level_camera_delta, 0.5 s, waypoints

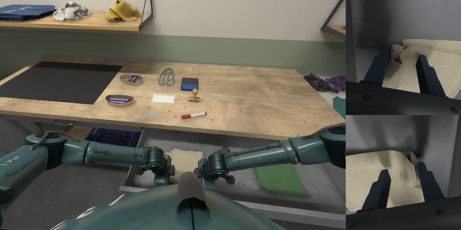R 110 650 225, -19 98 9, -8 8 -99, 40. L -19 650 240, 21 98 6, 11 -8 99, 40. Base. Head 6 46. Camera 1185, 0 72 70, 100 0 0

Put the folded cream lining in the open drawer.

R514393482499500500500 L484393485499500500500 B500500500 E500500
